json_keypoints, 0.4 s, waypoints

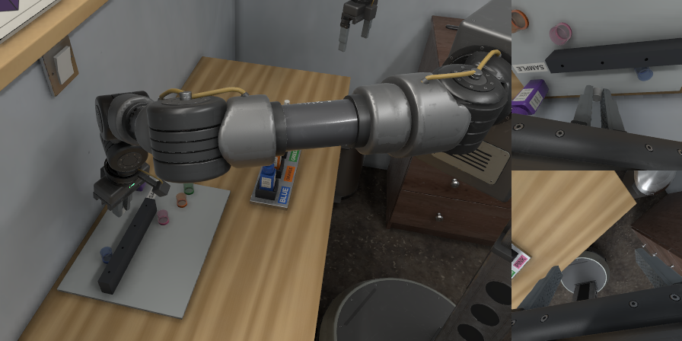R 541 -265 204, 0 0 -100, 0 -100 0, 110. L 573 555 90, 26 5 -96, -18 98 1, 13. Base. Camera -69 847 815, 48 -55 -68, -73 -68 3
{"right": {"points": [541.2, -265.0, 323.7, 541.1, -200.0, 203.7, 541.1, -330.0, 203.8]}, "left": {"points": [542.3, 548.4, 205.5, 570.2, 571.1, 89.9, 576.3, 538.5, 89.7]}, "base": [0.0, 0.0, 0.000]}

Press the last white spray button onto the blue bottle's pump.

{"right": {"points": [541.1, -265.0, 323.7, 541.0, -200.0, 203.7, 541.0, -330.0, 203.7]}, "left": {"points": [492.1, 452.7, 237.1, 525.4, 455.3, 121.1, 517.4, 430.4, 121.2]}, "base": [0.1, 0.0, 0.000]}
